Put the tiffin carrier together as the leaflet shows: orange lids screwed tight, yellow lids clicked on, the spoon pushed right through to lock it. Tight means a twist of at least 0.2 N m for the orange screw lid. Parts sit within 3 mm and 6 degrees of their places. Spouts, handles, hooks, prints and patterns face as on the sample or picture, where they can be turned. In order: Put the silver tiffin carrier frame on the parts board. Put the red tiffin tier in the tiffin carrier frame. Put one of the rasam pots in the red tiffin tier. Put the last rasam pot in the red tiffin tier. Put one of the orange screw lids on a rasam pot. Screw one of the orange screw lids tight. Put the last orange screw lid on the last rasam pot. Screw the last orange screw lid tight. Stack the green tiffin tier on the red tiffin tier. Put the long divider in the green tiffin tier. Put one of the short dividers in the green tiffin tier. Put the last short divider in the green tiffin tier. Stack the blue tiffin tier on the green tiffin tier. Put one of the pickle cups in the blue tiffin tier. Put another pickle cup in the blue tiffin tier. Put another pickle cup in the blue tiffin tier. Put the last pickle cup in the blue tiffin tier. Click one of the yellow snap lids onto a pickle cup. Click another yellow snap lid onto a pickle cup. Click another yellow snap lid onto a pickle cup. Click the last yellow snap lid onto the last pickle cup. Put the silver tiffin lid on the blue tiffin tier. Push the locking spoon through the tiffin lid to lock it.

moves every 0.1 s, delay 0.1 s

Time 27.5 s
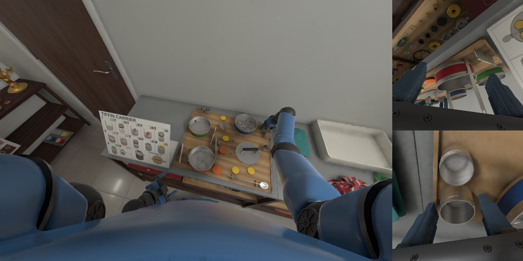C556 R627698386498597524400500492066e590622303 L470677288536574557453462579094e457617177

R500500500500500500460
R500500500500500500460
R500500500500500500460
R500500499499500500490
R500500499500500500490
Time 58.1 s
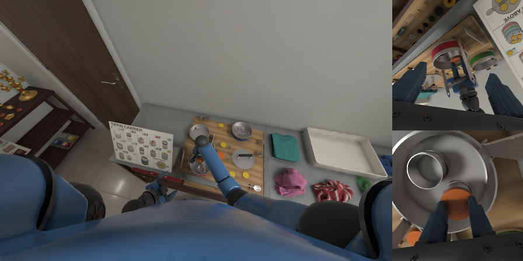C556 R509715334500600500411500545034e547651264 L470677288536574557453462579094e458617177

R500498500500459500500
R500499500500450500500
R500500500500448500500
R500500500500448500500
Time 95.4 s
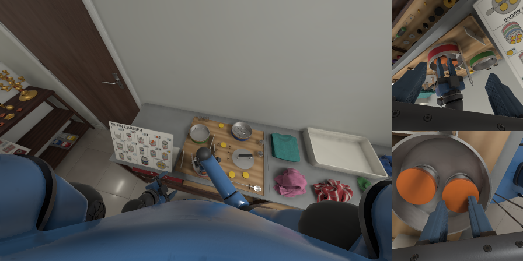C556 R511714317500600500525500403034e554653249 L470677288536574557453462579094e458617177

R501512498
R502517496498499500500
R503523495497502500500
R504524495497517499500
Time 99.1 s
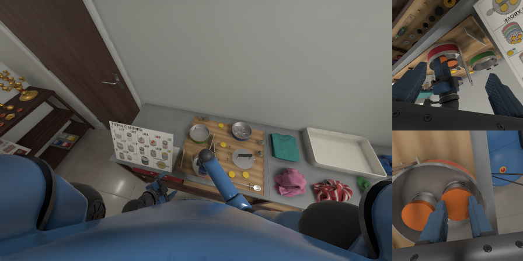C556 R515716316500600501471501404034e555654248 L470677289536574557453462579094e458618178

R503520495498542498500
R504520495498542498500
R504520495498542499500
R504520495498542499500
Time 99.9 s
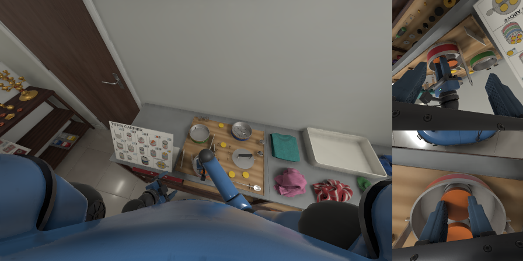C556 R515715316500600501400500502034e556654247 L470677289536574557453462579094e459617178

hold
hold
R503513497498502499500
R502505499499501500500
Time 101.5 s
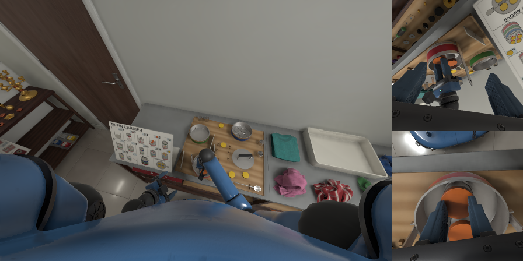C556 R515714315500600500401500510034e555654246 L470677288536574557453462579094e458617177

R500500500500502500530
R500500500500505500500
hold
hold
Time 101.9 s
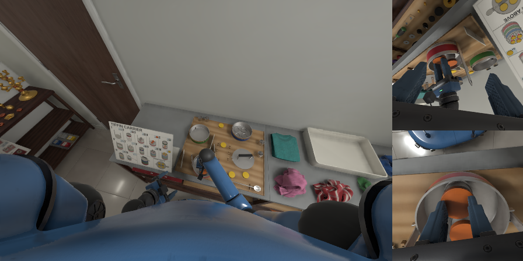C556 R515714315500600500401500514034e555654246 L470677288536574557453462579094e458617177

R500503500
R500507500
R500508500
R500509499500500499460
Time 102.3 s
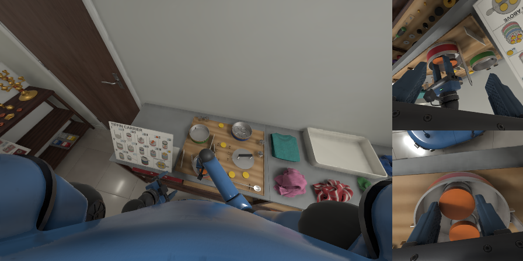C556 R515715315500600500401500515063e555654247 L470677288536574557453462579094e458617177

R499508500500500500460
R499507500499500501460
R499507501500500502460
R499503502500500501460
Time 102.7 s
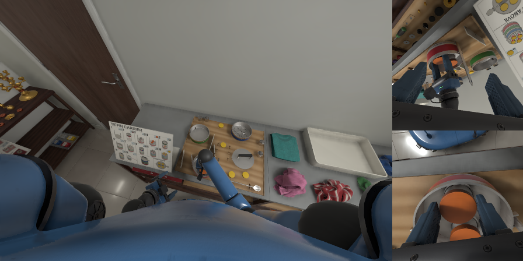C556 R515717315501600500401501515056e555654247 L470677288536574557453462579094e458617177

R500502500500500501490
R500502500501500501490
R499502501500500501490
hold
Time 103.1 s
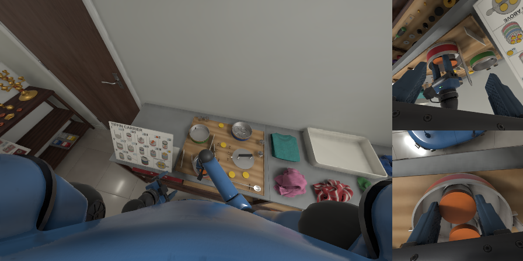C556 R515717315500600500401500515056e555654247 L470677288536574557453462579094e458617177

R499502502
R499502502500500500510
R499502501501500500508
R499502501
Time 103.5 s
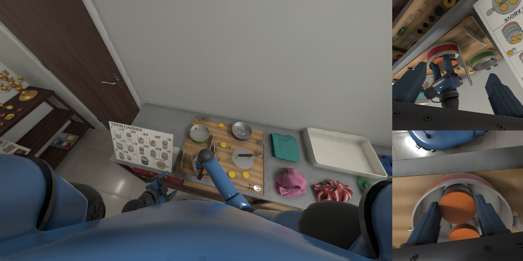C556 R514717315501600500401501515056e555654248 L470677288536574557453462579094e458617177

hold
hold
hold
hold
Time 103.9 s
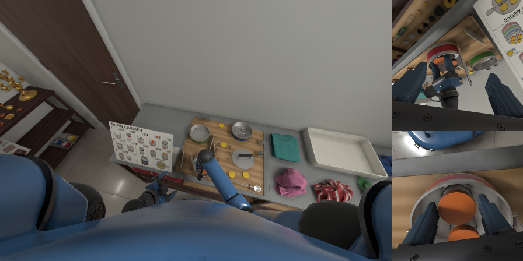C556 R514718315501600500401500515064e555654247 L470677288536574557453462579094e458617177

hold
hold
hold
R501499500
hold
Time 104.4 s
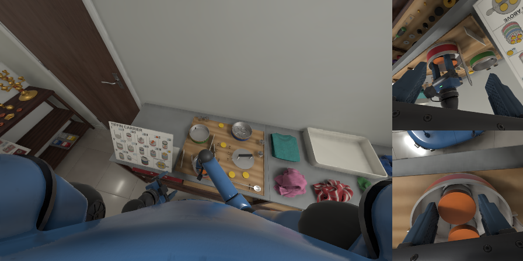C556 R514718315500600500401500515064e555654247 L470677288536574557453462579094e458617177

hold
hold
R500493503
R502487510
R504490524
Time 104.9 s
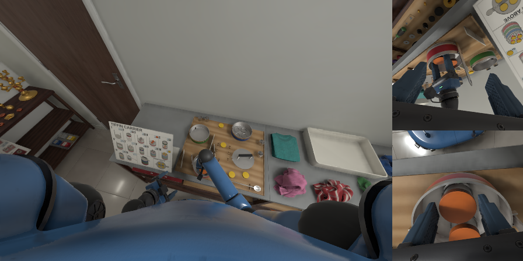C556 R515716316500600500401500515064e555654247 L470677288536574557453462579094e458617177

R506497535
R505502532499500500500
R504504523
R502507512
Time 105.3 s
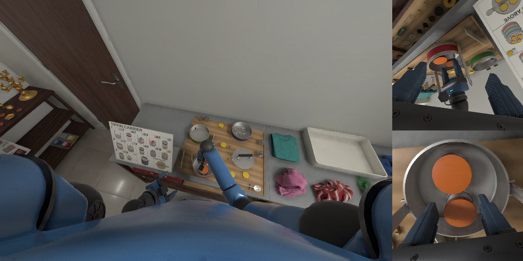C556 R517714328500600500401500515064e551653256 L470677288536574557453462579094e458617177

R501509503
R500506499
R500502499
hold
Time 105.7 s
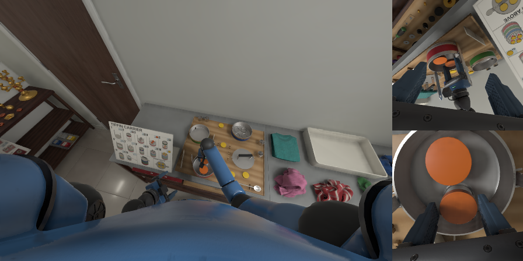C556 R517717331500600499401500515064e550652259 L470677288536574557453462579094e458617177

R500500500500500500460
R500500500500500500460
R500500500500500500460
R500500500500500500460
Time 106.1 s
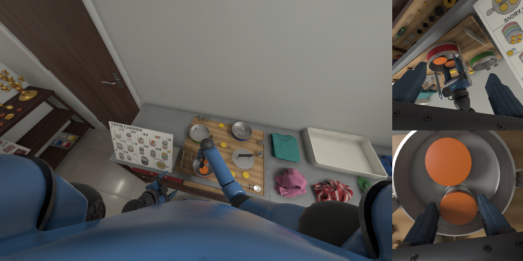C556 R517717331500600500401500515064e550652259 L470677288536574557453462579094e458617177

R500500500500500500490
R500500500500500500490
R500500500500500500490
R500500501
R499500502
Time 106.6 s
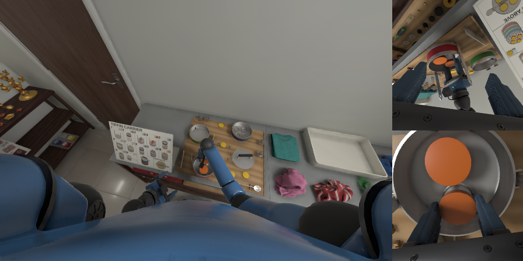C556 R517717331500600500401501515055e550652259 L470677288536574557453462579094e458617177

hold
R500500501500500501510
R500500500501500501509
R500500500
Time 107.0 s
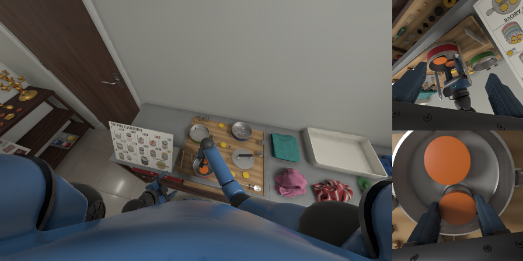C556 R517717332500600499401500515055e550652260 L470677288536574557453462579094e458617177

hold
hold
hold
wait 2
R501489503
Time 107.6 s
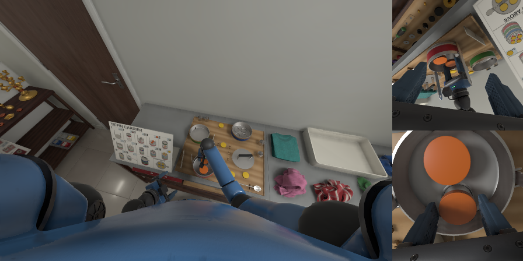C556 R517718332500600500401500515064e550652259 L470677288536574557453462579094e458617177

R502479509501499500460
R504479524503499499500
R507484538504498499500
R509487545505498499500
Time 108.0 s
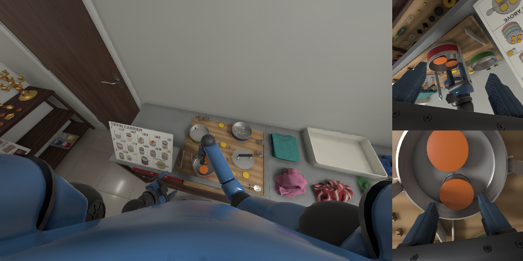C556 R518711337500600503401500514064e549651262 L470677288536574557453462579094e458617177

R510489547506498499500
R509489547506498499500
R509489547506498499500
R509489546507498499500
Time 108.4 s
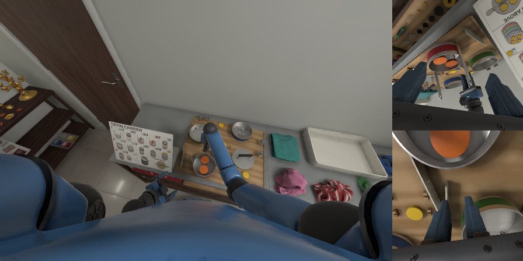C556 R522706357501599510401500511024e546647275 L470677288536574557453462579094e458617177

R509489545507498499500
R508489543506498500500
R507490538505498500500
R505493527503498500500
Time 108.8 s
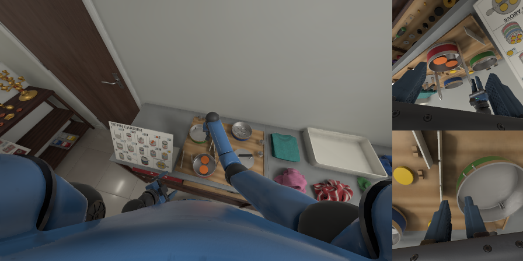C556 R525701378501598520400500507024e545640289 L470677288536574557453462579094e458617177

R503495517502499500500
R502497508
hold
R500500499
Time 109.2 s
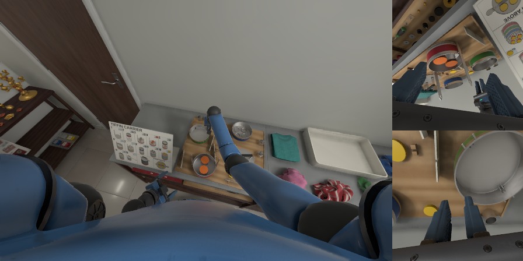C556 R527699387501597523400500506024e545636296 L470677288536574557453462579094e458617177

hold
hold
hold
R500510500
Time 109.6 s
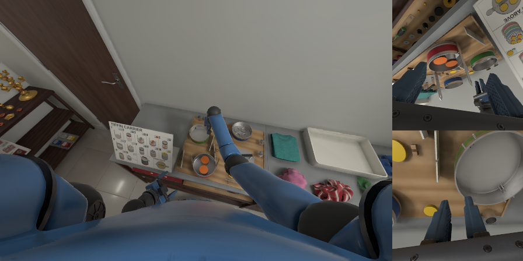C556 R527699387501597523400500506024e545636296 L470677288536574557453462579094e458617177

R499522499
R499529499
R499531499501500500500
R500528499
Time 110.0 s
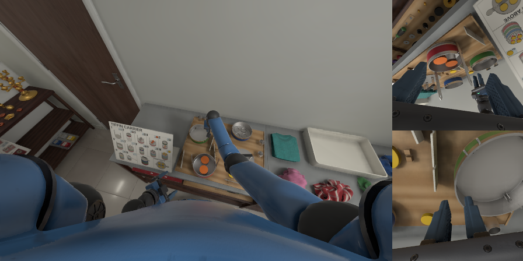C556 R527709386501597523400500506024e545635297 L470677288536574557453462579094e458617177

R500524499
R500518500
R500513501
R500507500
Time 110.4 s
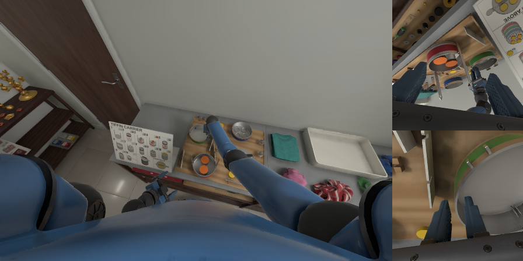C556 R527719386501597524400500506024e544632300 L470677288536574557453462579094e458617177

hold
hold
R500499500500500500476
hold
hold
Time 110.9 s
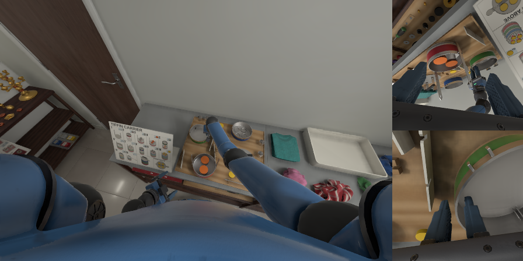C556 R527720386501597524400500506024e543632301 L470677288536574557453462579094e458617177

hold
hold
hold
hold
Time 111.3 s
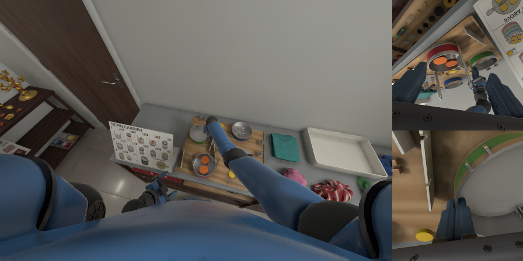C556 R527720386501597523400500506004e543631301 L470677288536574557453462579094e458617177

hold
L500500500
hold
R500495500e500495500 L500495500e499495500
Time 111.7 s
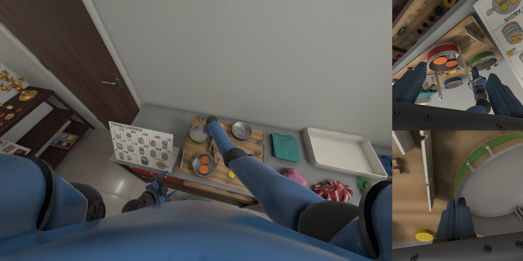C556 R527720386501597523400500506004e543631301 L470677288536574557453462579094e458617177

R500489500e500488500 L500488500e499488500
R500485501e500485500 L500486500e499485500
R500488500e500489500 L500490499e500489500
L500495499
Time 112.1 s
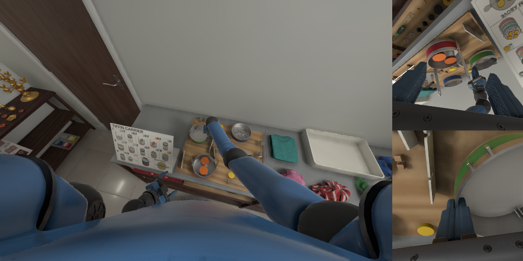C556 R527720386502597524400500506004e543631301 L470677288536574557453462579094e458617177

hold
R500499500
hold
L500500500
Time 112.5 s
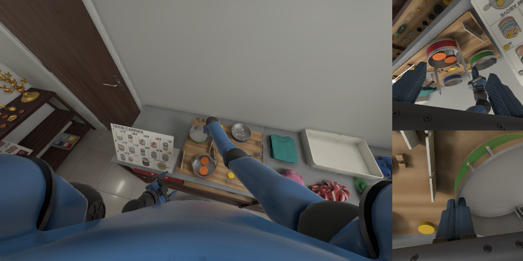C556 R527720386501597524400500506004e543631301 L470677288536574557453462579094e458617177

R499495499500499500500
R498482497500497501500
R497470493500493501500
R496464486500488500500
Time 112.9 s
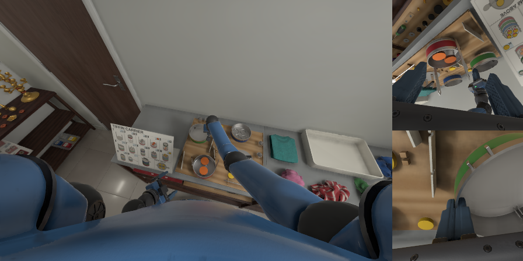C556 R526715385500597524400500502004e544634298 L470677288536574557453462579094e458617176

R494462482500483500500
R493461480500481500500
R493462480500481500500
R493463480499482500500
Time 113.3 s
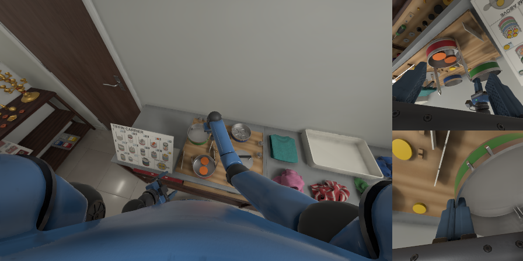C556 R524698377494597523403500476004e546641287 L470677288536574557453462579094e458617177

R493463479499482501500
R494464476500481501500
R495466472500481500500
R497468466499481500500
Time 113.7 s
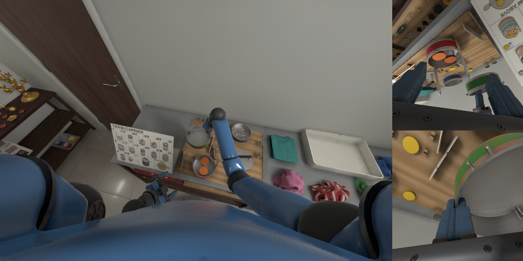C556 R522682367488597521414500450004e548645281 L470677288536574557453462579094e458617177

R499472459499482500500
R502481453499484500500
R505490449499487500500
R508498447499489500500
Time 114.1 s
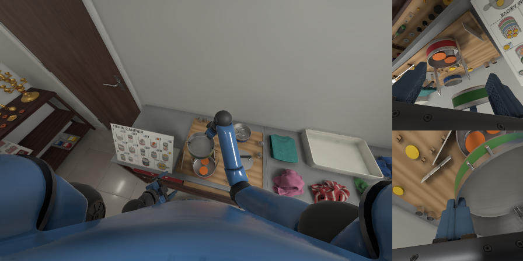C556 R522671348483597517429500429004e550649271 L470677288536574557453462579094e458617177

R508504452499491501500
R506512467499495501500
R503515482500498500500
R501509493
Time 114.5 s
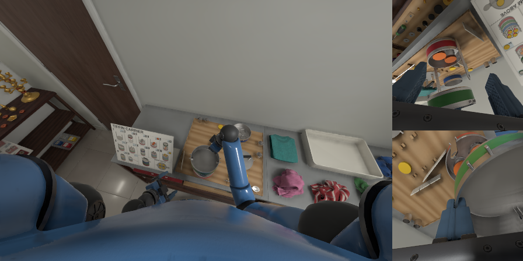C556 R525674331481597515437500422004e554653255 L470677288536574557453462579094e458617177

R500502499499499500500
R500500500
hold
R500503500
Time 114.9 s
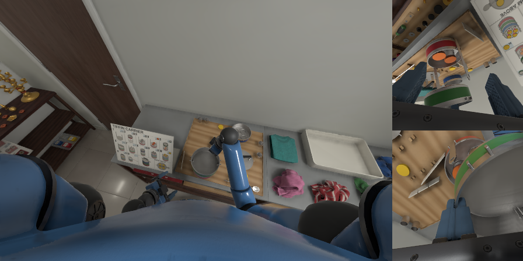C556 R525676330482597514438500421004e555653252 L470677288536574557453462579094e458617177

R501512502500501500500
R501519505
R502519509500501500500
R502514512
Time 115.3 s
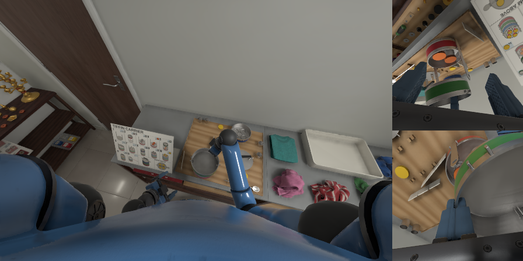C556 R526681331482597514438500422004e555653251 L470677288536574557453462579094e458617177

R502509514
R502507514
R501508511
R501510507
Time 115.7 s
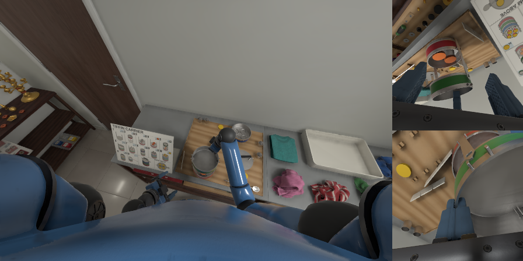C556 R526686337482597515437500422004e555653254 L470677288536574557453462579094e458617177

R501512503
R500516500
R500524499
R500530499
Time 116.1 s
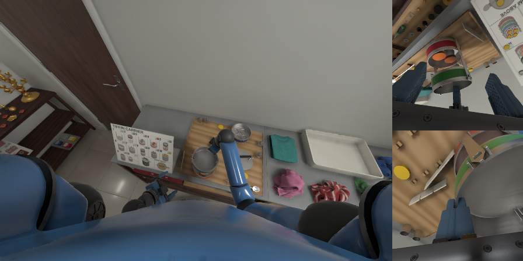C556 R527693339482597515437500422004e555653254 L470677288536574557453462579094e458617177

R500531500
R500529500
R500524500
R500517499
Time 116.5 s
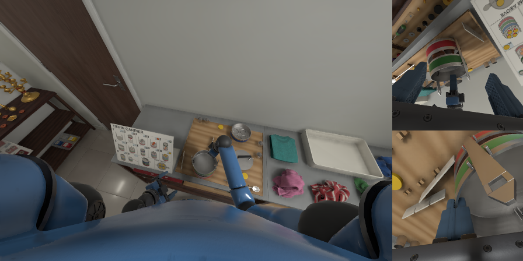C556 R527707339482597515437500422004e555653252 L470677288536574557453462579094e458617177

R500511499499500501500
R500506499
R500502500
hold
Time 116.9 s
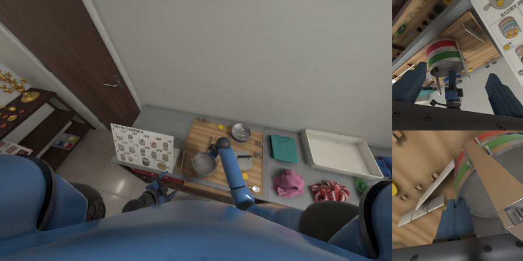C556 R527712339482597513437499422004e555653253 L470677288536574557453462579094e458617177

hold
R500499500500500500500
hold
hold
hold
R500500500500500500511
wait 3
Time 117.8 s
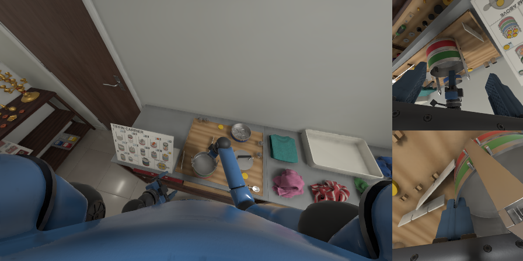C556 R527712339482598513437499422004e555653253 L470677288536574557453462579094e458617177

hold
hold
hold
hold
R500488500501501500500
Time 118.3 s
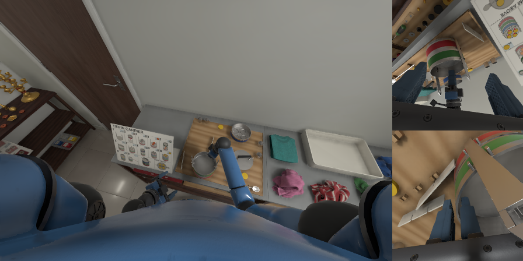C556 R527712339482597513437499422015e555653253 L470677288536574557453462579094e458617177

R500477500501499500509
R500479504500493500500
R501487508499486499500
R501495510499482498500
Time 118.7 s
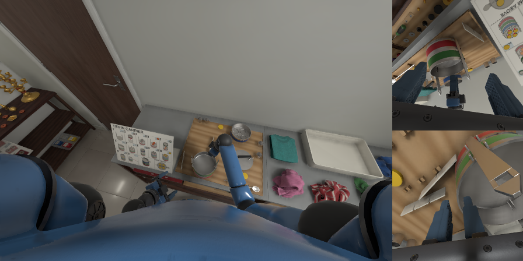C556 R527704340481597513443500418024e555653254 L470677288536574557453462579094e458617177

R501501511499482498500
R502502511499482498500
R502502511499481498500
R502502510499481497500
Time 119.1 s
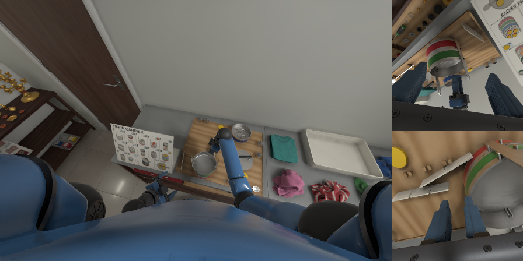C556 R528704345482598506469500405024e554652262 L470677288536574557453462579094e458617177

R502502510500481497500
R502502510500482498500
R503502511500482498500
R503502511500481498500
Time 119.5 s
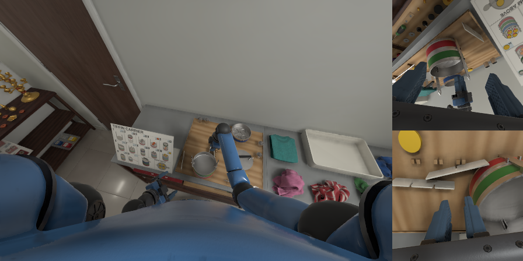C556 R528705349484599501494500400024e552650270 L470677288536574557453462579094e458617177

R502502510500481498500
R502502511501482497500
R503502511501482497500
R503501511501481498500
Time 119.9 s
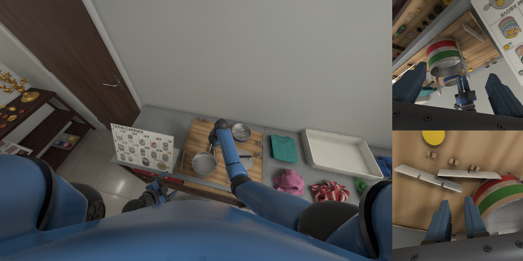C556 R530706354489599497527500404024e551647277 L470677288536574557453462579094e458617177

R502501511501481498500
R502502511501482498500
R502502512501482498500
R503502512501482498500
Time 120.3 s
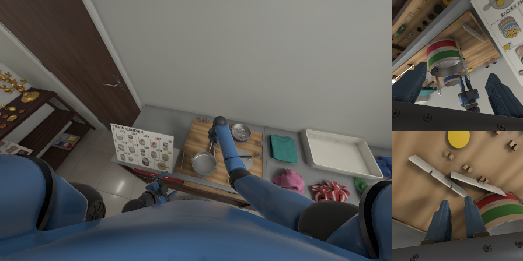C556 R531707359492600496550500414024e550644283 L470677288536574557453462579094e458617177

R503502511502481498500
R502502511502481499500
R502502511502482499500
R502501512502482498500
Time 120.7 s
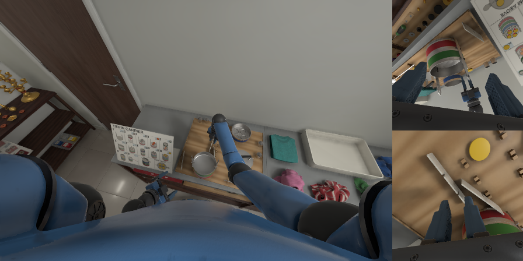C556 R532708365496600496576500434024e549641288 L470677288536574557453462579094e458617177

R502502512502481498500
R502502512502482499500
R502502510502484499500
R501500508502488500500
